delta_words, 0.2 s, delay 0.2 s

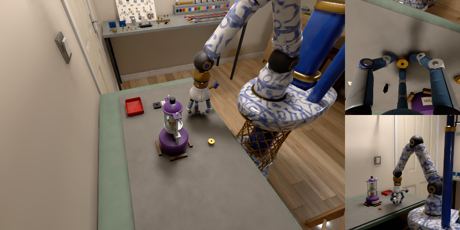R 106 537 570, -1 100 0, 4 0 -100, 38, tips 0 -27 147, 23 13 147, -24 14 147. Base. Camera 567, -2 70 71, 100 2 0

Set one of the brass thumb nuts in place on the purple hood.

R away 1 close 15t500509500i493496500m506496500 B500500500
